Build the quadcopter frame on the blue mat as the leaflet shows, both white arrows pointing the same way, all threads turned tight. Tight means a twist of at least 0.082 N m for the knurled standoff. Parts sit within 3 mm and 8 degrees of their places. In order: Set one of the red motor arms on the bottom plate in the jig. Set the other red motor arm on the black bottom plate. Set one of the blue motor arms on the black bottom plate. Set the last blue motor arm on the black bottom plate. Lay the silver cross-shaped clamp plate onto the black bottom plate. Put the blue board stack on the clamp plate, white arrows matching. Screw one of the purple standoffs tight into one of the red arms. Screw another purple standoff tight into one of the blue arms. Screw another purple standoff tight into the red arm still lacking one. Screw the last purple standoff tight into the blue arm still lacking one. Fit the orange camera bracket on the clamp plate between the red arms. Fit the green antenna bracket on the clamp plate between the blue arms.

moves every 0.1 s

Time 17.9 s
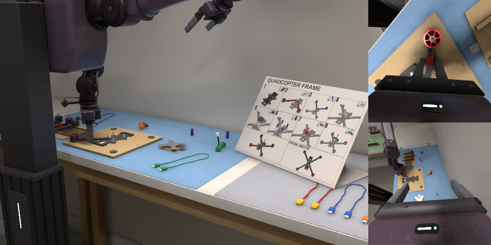C515 R515514626442563552565498576110e527477514 L411620622499600500481500598028e359518664

hold
L499498499
L499490499
L498480500e501486504
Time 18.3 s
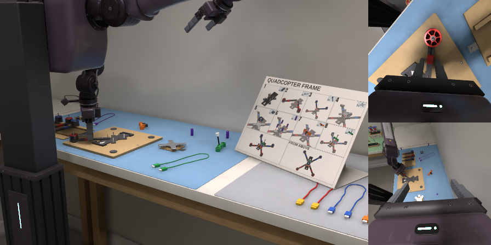C515 R515514626442563552565498576110e527477514 L411617622500600500481500598028e359518664

L497471504501499499500
L495468508503497499506
L489473518505493497500
L484481528507490494500
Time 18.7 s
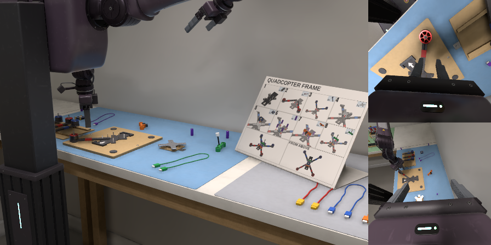C515 R515514626442563552565498576110e527477514 L409606626502600505476496597033e354510666

L478488541510486491500
L472493550512483490500
L468495550510482490500e429487477
L466497545505483492500e433487470
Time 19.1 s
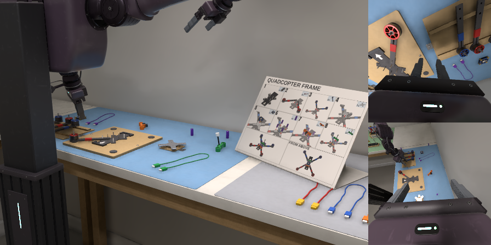C515 R514514626442563552565498576110e527477514 L395602648512597523449486585034e326504659

L463499539499483495500e443489467
L458501535493482499500e458490470
L453503532488482502500
L451505529486482505500
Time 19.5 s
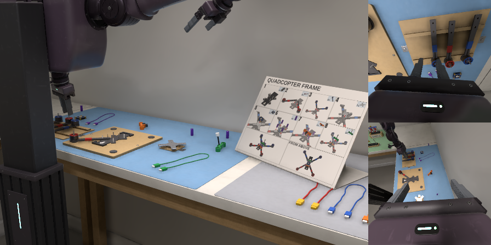C515 R515514626442563552565498576110e527477514 L376603663508599514428496569034e306499646

L456508524487484506500
L467511518490488505500
L479515511494492503500
L489517505497496502500
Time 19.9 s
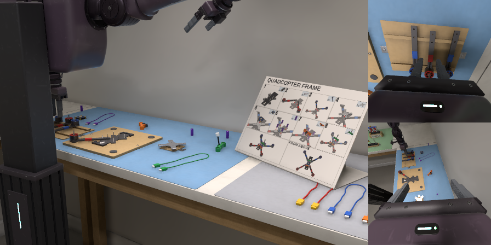C515 R514514626442563552565498576110e527477515 L363609670501600501418500557034e304499644

L495514500
L499509499
hold
hold
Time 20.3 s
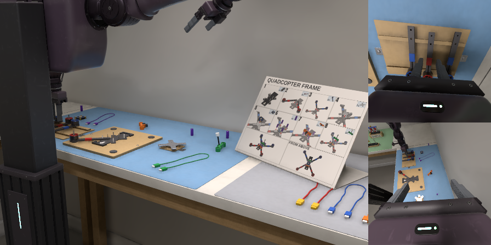C515 R514514626442563552565498576110e527477514 L363612670500600500418500557034e306501645

hold
L501508501
L502516502
L501517501
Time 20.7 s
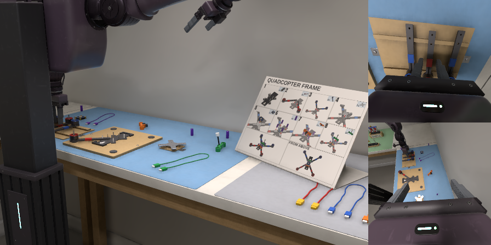C515 R514514626442563552565498576110e527477514 L363617671500600500418500557034e308502647

L500514500e508502507
L499508499
hold
hold
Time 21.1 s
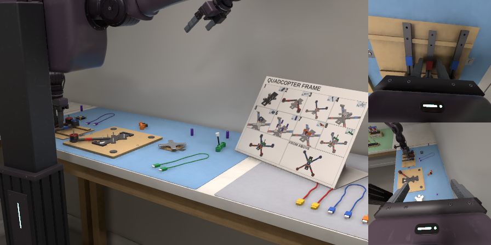C515 R515514626442563552565498576110e527477514 L363620671500600500418500557034e309503649

L499499499500500500467
L500500499
hold
hold
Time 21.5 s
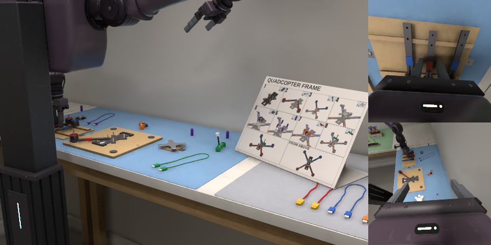C515 R514514626442563552565498576110e527477514 L363620671500600500418500557027e310503649

hold
L499499499
hold
hold
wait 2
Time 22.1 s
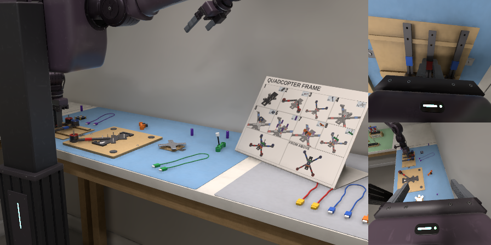C515 R514514626442563552565498576110e527477514 L363620671500600500418500557016e310503649

L499490500
L500480499
L503472497500502499500
L506470495500505500500
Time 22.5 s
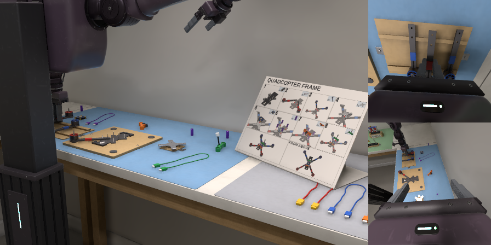C515 R514514626442563552565498576110e527477514 L364611671500600500419500558016e307501646

L515475491500511500500
L525483486500518500500
L537491481500527500500e526498521
L548496476500535500500e539498529
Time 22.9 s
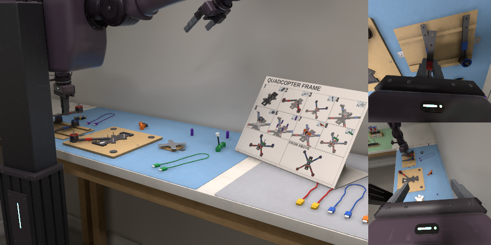C515 R514514626442563552565498576110e527477515 L375604666500600500437500578016e311499651

L555499471500541500500
L557500468500543500500
L556499464500543500500
L552499461500544500500e565504518
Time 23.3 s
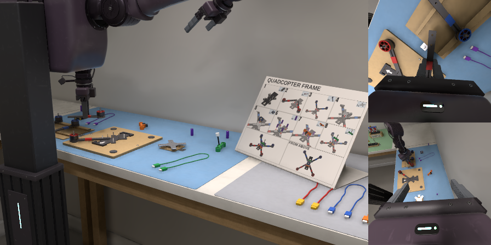C515 R515514626442563552565498576110e527477514 L403604650500600500505500600016e335501664

L547499456500544500500e566502512
L543499451500544499500e565503505
L538500447500543499500e565505498
L534499445500543499500e564505492
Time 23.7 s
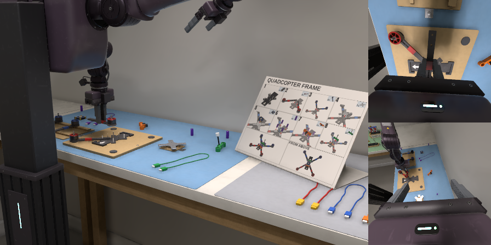C515 R515514626442563552565498576110e527477514 L422604629500600501566500575016e364502667

L532499444500542500500e564506486
L529500447500539500500e560504481
L524502456499532500500
L517506467499525500500
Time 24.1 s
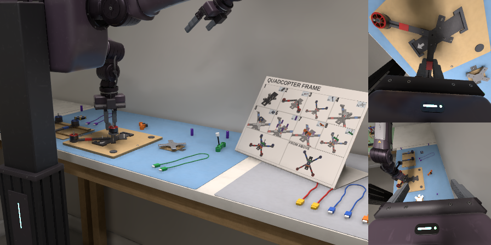C515 R515514625442563552565498576110e527477514 L435605608500600500596500529016e390504660

L510511480500515499500
L504514490500507499500
L501511496
L499506499500501500500
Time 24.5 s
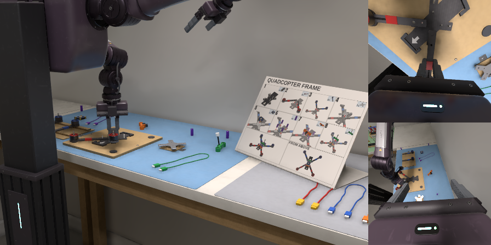C515 R515514626442563552565498576110e527477514 L437610604500600500598500519016e397508656

L499503500
L499502500
hold
hold
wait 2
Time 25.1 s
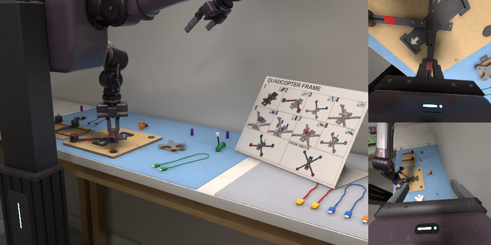C515 R515514626442563552565498576110e527477514 L437611604500600500598500518016e397508656

hold
hold
L498500500
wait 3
L498502499499500500500
L497504498
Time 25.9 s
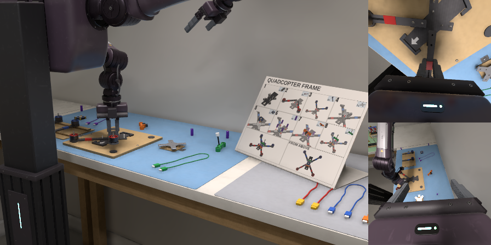C515 R515514626442563552565498576110e527477514 L437612604500600500598500518016e396509656

L497506498
L498507499
L499509499
L499510500
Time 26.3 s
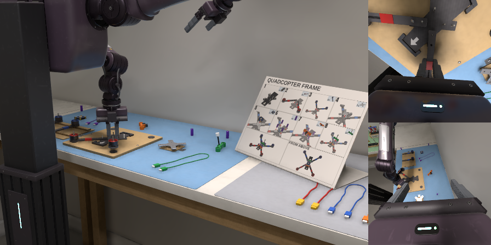C515 R515514626442563552565498576110e527477514 L437616604500600500598500518016e396511656

L498511500
L498511500
L499506499
hold
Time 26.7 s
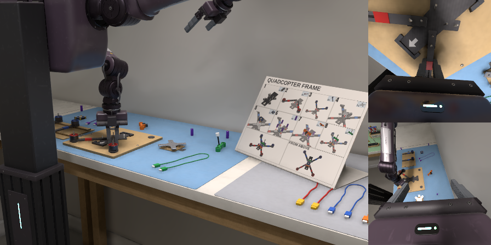C515 R515514626442563552565498576110e527477514 L437619604500600500598500518016e396513655

hold
L499501499500501500512
hold
hold
hold
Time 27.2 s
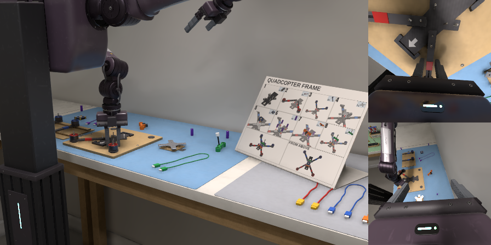C515 R515514626442563552565498576110e527477514 L437620604500600500598500518028e397513655

hold
hold
L499494500
L499485500
L498476502e499483505
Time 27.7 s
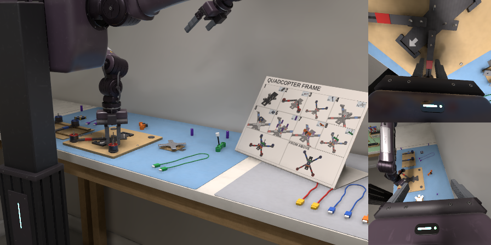C515 R515514626442563552565498576110e527477514 L437617604500600499598500517028e396512655

L496469506501501499500
L492470512502503499506
L486479522503506498500
L480488535504510497500
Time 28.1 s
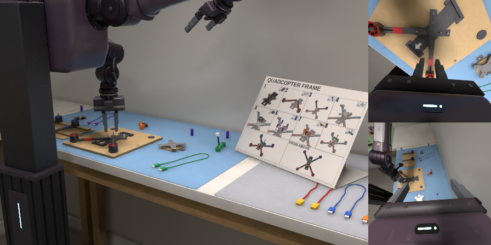C515 R515514625442563552565498576110e527477514 L434605610502600502599498513028e391503660

L474495547505513497500
L469499555506515497500e451478518
L466500557508516497500e446477513
L462499553508516497500e435489510
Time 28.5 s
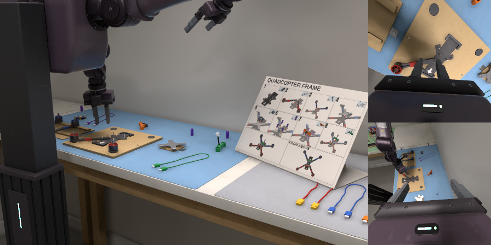C515 R515514626442563552565498576110e527477514 L423604629507599509600494493034e370493667

L455499547509517497500e423494503
L446500540509517498500
L441499532510517498500
L444499523509515498500
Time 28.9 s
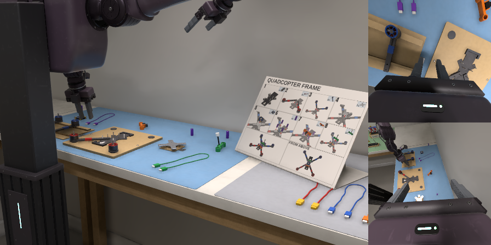C515 R515514626442563552565498576110e527477514 L398604650515596522593493465034e333490663

L453499516507512499500
L461499513506510500500
L464501513506510500500
L466505512506509500500
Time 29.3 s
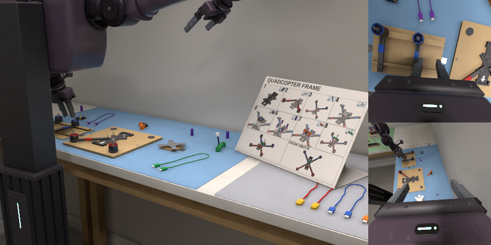C515 R514514626442563552565498576110e527477514 L380604657520594528586497450034e301496640

L471510510505507500500
L481515506503505500500
L490516503
L497512501
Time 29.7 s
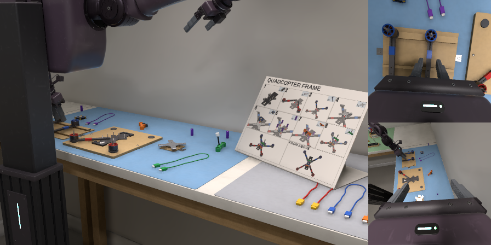C515 R514514625442563552565498576110e527477515 L371610660522592531582499443034e293499629

L500507500
L500502498501500500500
hold
L498499498
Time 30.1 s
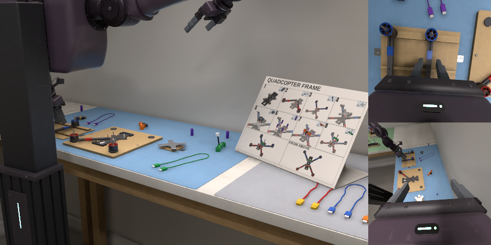C515 R515514626442563552565498576110e527477515 L371612660522592532582500443034e294499631

hold
L500502501
L502506503
L503510505
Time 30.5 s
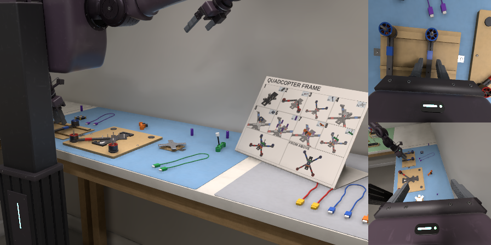C515 R514514626442563552565498576110e527477515 L371612660522592532582500443034e296499633

L503512505e513503516
L502511504e510506511
L501509502e509504510
L501506502e507504507
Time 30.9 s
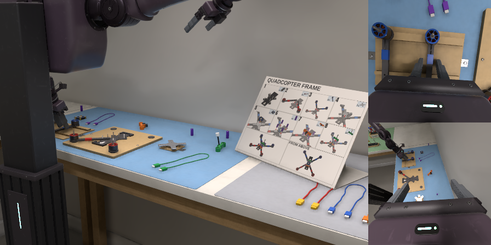C515 R515514626442563552565498576110e527477515 L373618663522592532582500443034e300500639

hold
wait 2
L499500499500500500467
hold
hold
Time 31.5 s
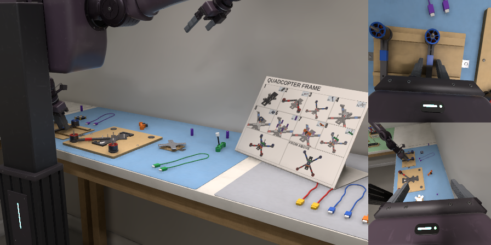C515 R514514626442563552565498576110e527477515 L373619663522592532582500443034e300501639

hold
hold
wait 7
L500499499
hold
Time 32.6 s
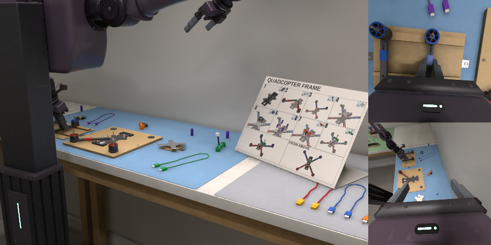C515 R514514626442563552565498576110e527477515 L373619663522592531582500443016e300501639

hold
L500491499
L500481499
L503472497500501500500
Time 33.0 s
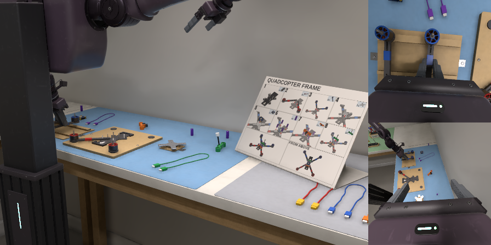C515 R515514626442563552565498576110e527477515 L373613663522592531582500443016e298500636

L507469496500502501500
Re501498501 L516474492500505501500e500501499
L527483488499508501500e510504515
L540493482499511501500
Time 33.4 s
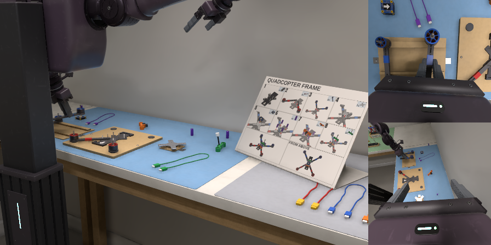C515 R514514625442563552565498576110e527477515 L383604659524593529577500436016e297500635

L552497480499514501500
L558499475499516501500
L559499474500516500500e561511543
L559499473500517500500e565510537
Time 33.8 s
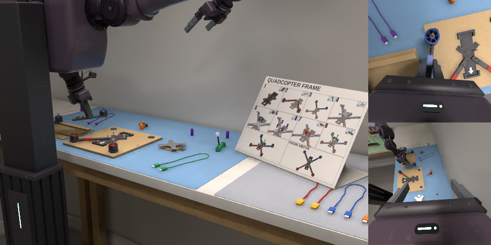C515 R515514626442563552565498576110e527477515 L408604649529593521559500419016e319505655

L560499473500517500500e568511529
L560499472500517499500e566511520
L559499473500517498500e563508512
L558498474500517498500
